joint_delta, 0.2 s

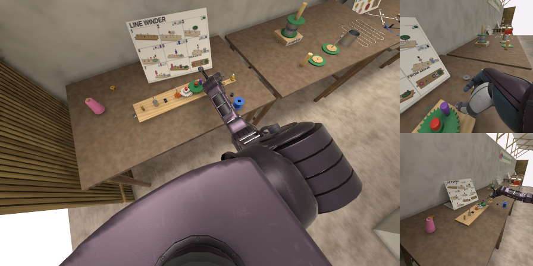R joints 15 19 0 84 -18 -59 105, 575 -360 101, 68 9 -73, 11 -99 -2, 15, tips 13 20 104, 13 59 106, 6 36 62, -8 34 55, -18 33 50. Torso joints 792. Base. Head -30 66. Camera 103 -32 670, 35 -20 -91, -50 -87 0

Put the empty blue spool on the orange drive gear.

R398544544620563483468499t501500501i500500500m500500500r500500500l500500500 B500500500
